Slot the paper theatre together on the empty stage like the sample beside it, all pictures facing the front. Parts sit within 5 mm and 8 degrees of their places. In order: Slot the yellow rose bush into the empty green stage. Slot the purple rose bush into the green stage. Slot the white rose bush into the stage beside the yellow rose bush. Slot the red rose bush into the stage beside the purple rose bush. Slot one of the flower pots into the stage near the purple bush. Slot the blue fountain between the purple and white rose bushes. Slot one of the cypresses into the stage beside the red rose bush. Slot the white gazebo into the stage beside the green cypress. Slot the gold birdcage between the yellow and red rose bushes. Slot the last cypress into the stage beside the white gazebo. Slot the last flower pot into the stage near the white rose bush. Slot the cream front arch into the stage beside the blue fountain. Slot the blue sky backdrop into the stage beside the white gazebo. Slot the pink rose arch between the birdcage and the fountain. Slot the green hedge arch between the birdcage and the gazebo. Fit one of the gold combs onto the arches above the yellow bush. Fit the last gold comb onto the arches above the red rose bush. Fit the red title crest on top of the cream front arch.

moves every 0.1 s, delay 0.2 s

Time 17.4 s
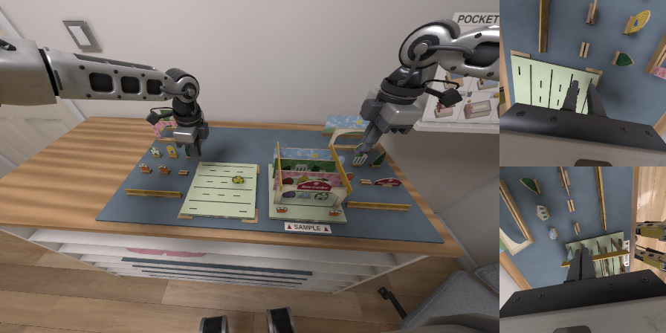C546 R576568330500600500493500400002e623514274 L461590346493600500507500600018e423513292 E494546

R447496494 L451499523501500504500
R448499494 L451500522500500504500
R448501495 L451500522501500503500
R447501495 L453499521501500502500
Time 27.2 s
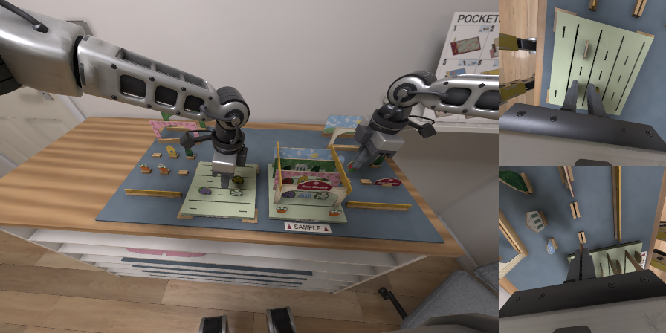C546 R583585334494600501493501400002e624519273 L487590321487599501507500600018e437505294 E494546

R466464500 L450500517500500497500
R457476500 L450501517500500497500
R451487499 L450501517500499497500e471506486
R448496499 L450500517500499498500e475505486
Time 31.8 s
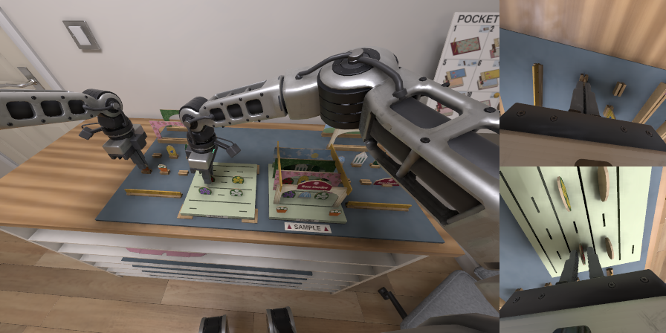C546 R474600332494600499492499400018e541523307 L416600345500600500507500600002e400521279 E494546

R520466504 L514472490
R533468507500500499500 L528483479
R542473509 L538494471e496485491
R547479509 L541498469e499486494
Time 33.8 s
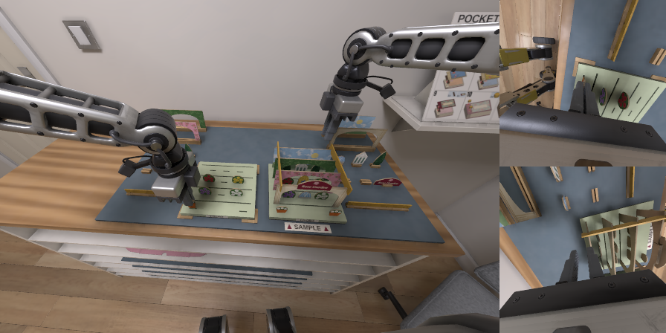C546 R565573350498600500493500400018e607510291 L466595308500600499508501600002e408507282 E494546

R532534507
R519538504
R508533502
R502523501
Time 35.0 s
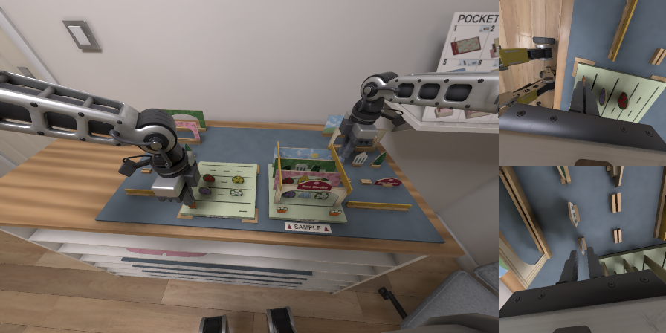C546 R585595354500600500493500400018e611520289 L466596308500600499508501600002e408507282 E494546

R500513500 L500507500
R500509500500500500482 L500507500
L500508500
L500507500
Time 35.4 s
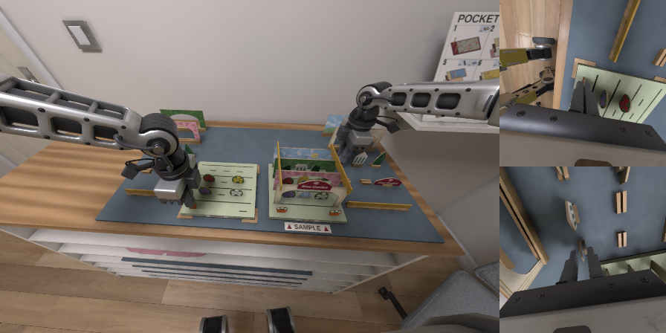C546 R585600354500600500493500400018e611522290 L466598308500600499508501600002e408508282 E494546

L500505500
hold
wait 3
L500503500500500500516
hold
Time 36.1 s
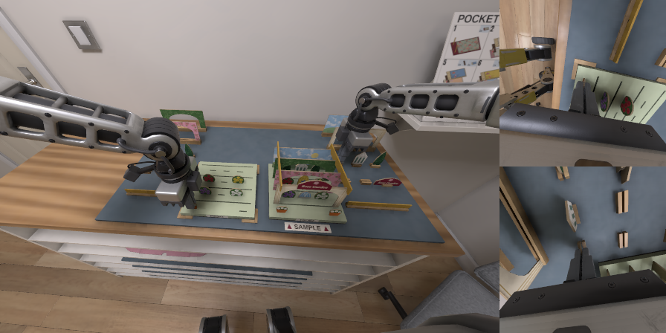C546 R585600354500600500493500400002e611523290 L466600308500600499508501600002e408509283 E494546

hold
hold
R500497500 L500496500
R500491500 L500490500
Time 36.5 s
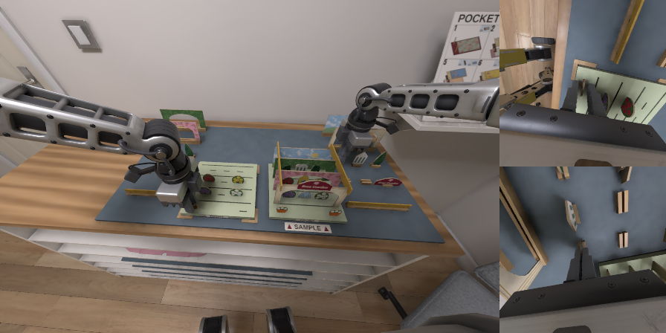C546 R585600354500600500493500400002e611522290 L466600308500600499508501600018e409509283 E494546

R499479500 L499482503
R498465499 L497472509
R495455498 L493471521
R491449497 L490478536
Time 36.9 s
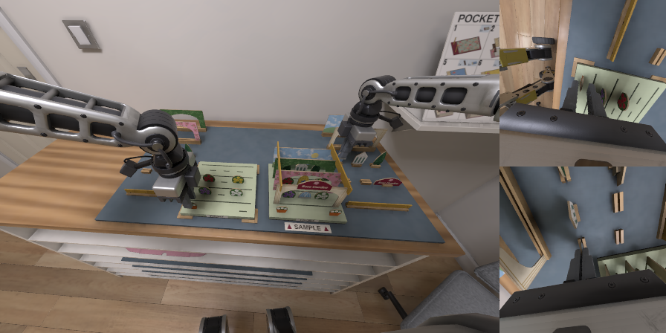C546 R585594354500600500493500400002e611521290 L466595309500600499508501600018e408508282 E494546

R483450495 L487486546e507501506
R474455492 L486491549e511502509
R464466487 L486494550
R455480484e488484505 L486496551501499500500
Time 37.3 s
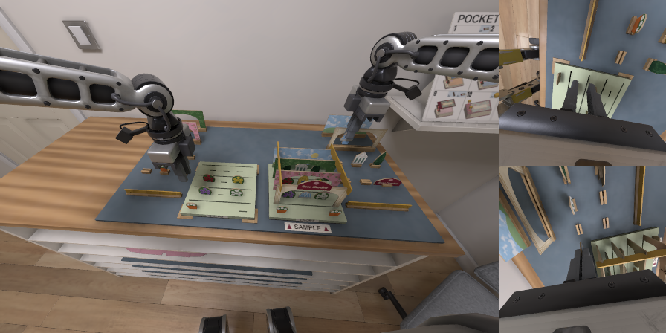C546 R578571351500600500493500400002e611511287 L460585328500600499508501600018e410506283 E494546

R450492483e485486508 L485497551
R448498482e483490510 L485498551
R448501482e480493512 L486499549
R448502482e477493513 L488499545
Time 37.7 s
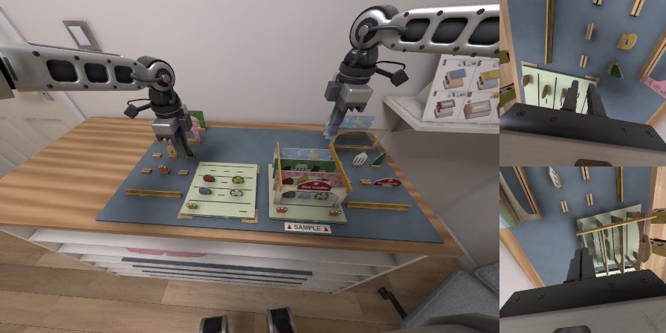C546 R560565345501600500493500400002e607507289 L455584347501600499507501600018e415510288 E494546

R448503482e475493514 L491503533
R448504482e472494514 L496509515
R448506482e469495514 L499510504
R448507482e466496514
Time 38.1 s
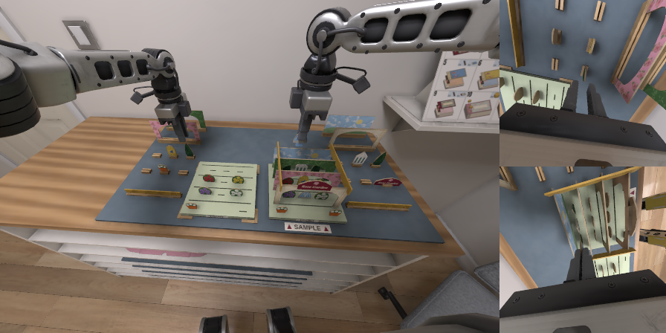C546 R537566337500600500493500400002e597503295 L450585363501600499507501600018e428518295 E494546

R449508482500501501500e464497513
R449510482e461500512
R450514482e459503511
R451517483e458505509
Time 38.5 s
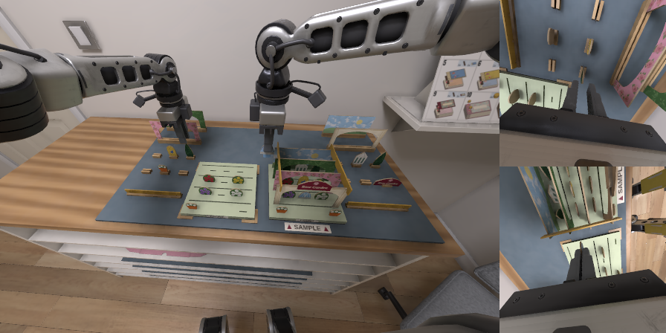C546 R512570328500600500492500400002e577501302 L450587363500600500507500600018e429520296 E494546

R453522484
R456528485
R465534488
R477539492
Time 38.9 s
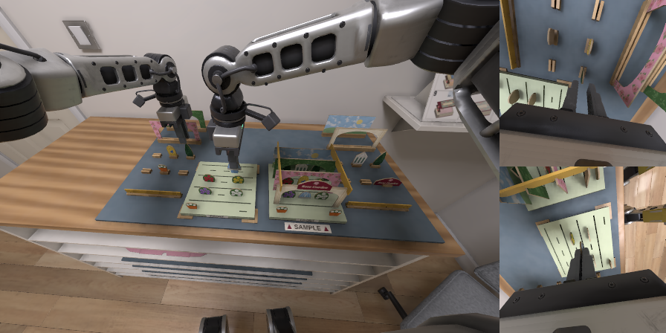C546 R491580321500600500492500400002e559505306 L450586363500600500507500600018e429520295 E494546

R488536496
R496526499
R500514500
hold
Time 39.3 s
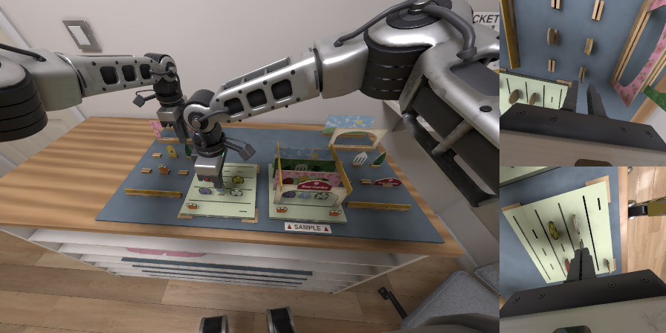C546 R484593319500600500492500400002e551512307 L450586363500600500507500600018e429520295 E494546

hold
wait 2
R500500500
R500501500 L500504500
R501502501 L500510500
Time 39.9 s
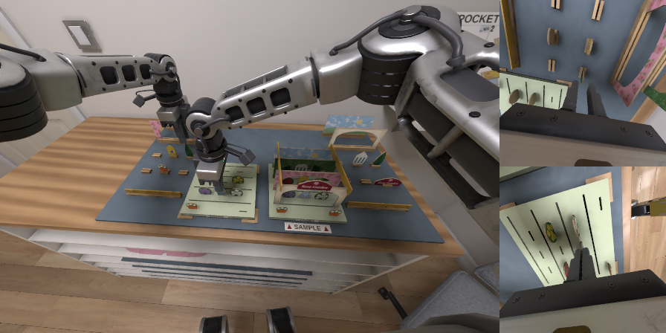C546 R485595319500600500492500400002e551514308 L450586363500600500507500600018e429520295 E494546

R501503501 L500519500
R500504500 L500528500
R500506500 L500529500
R500508500 L499523500
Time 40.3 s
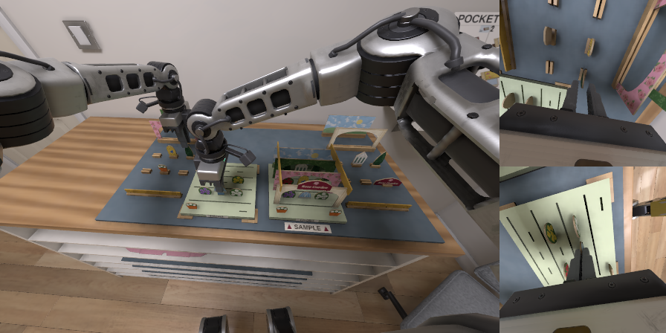C546 R485596319499600500492500400002e551514308 L450592363500600500507500600018e429522296 E494546

R500508500 L499513500501500500482
R500507500 L500505500
R500506500
hold
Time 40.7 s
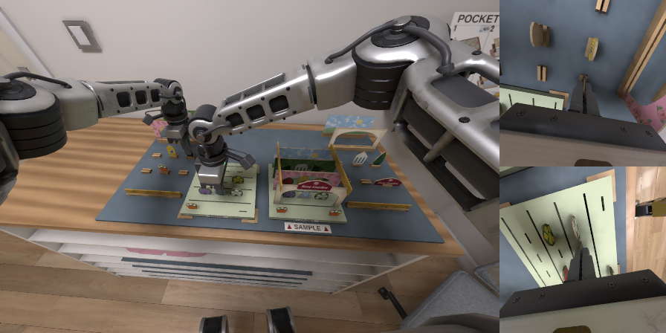C546 R485599319500600500492500400002e550516308 L450601363500600500507500600002e430528296 E494546

hold
hold
hold
R500503500500500500516
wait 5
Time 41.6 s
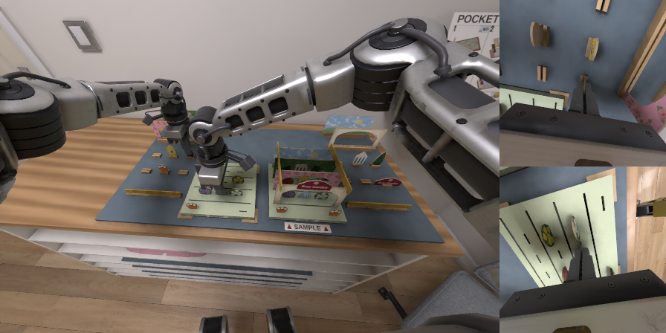C546 R485600319500600501492501400002e550516308 L450601363500600501507499600002e429527296 E494546

hold
hold
R500496501
R501490501
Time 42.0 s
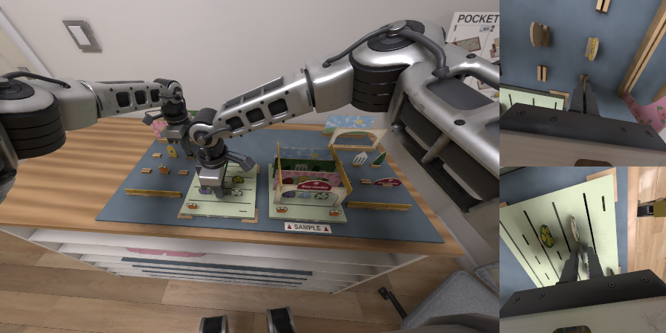C546 R485600319500600500492500400018e550517308 L450601363500600500507500600002e429527296 E494546

R504481501 L500498500
R510470503 L500492500
R520464506e522477496 L501482500
R531464509e532477495 L503471498
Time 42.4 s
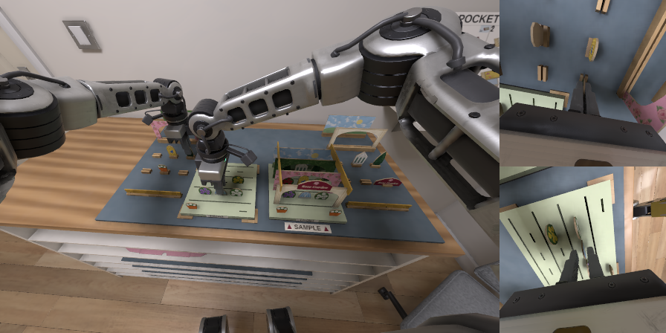C546 R486594319500600500492500400018e552514308 L450600363500600500507500600002e429527296 E494546

R540469511e539482494 L513472490
R545476513e542488493 L528484478
R547482514e542492491 L538495471
R549487514 L540499468
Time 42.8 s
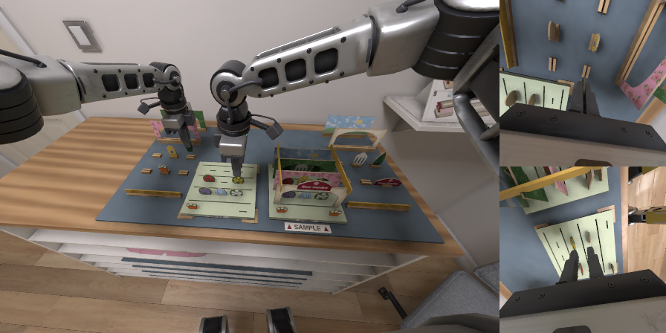C546 R500580324499600501492501400018e565505306 L454590360500600501507499600002e427521295 E494546

R550490514 L537504470
R551493515 L532510475
R551495515 L522513483
R551498515 L510514492
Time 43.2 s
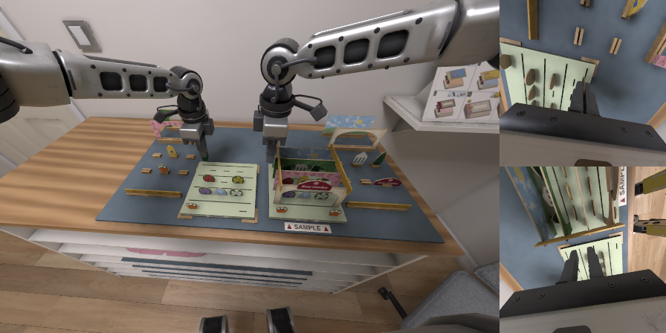C546 R525574331499600501492500400018e588504300 L472591346500600501507499600002e427514294 E494546

R550499515e530504484 L502511498
R551499515500499499500e527504484
R551499515e525506484
R551501515 L500500500
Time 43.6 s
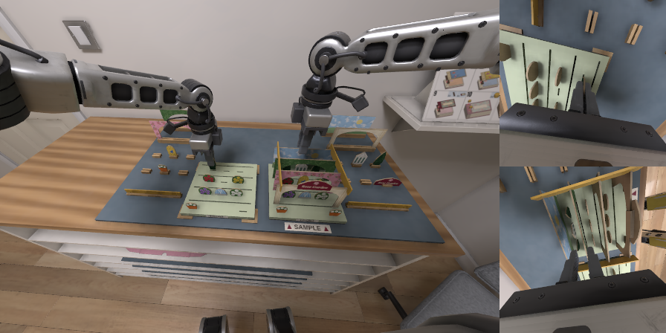C546 R547573337499600500493500400018e603506292 L475595344500600500507500600002e428516294 E494546

R550502515
R551503515
R551504515
R550505515
